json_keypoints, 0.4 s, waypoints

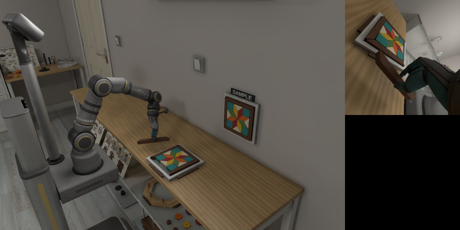R 397 -78 65, -20 6 -98, -46 -89 4, 7, tips 13 26 104, 13 53 105, 5 37 53. Base. Camera -152 -1101 764, 50 75 -44, 82 -57 -5
{"arm": {"points": [421.1, -85.3, 181.8, 402.8, -65.6, 64.0, 390.5, -89.6, 65.0], "thumb": [12.6, 25.6, 104.3], "index": [13.0, 52.9, 105.2], "middle": [5.3, 37.4, 53.1]}, "base": [0.0, 0.0, 0.000]}

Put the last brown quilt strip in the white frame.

{"arm": {"points": [371.7, -194.4, 182.6, 365.1, -169.9, 64.9, 347.3, -179.0, 65.7], "thumb": [13.9, 32.9, 102.6], "index": [14.0, 45.9, 103.2], "middle": [5.3, 37.5, 53.0]}, "base": [0.0, 0.2, 0.000]}
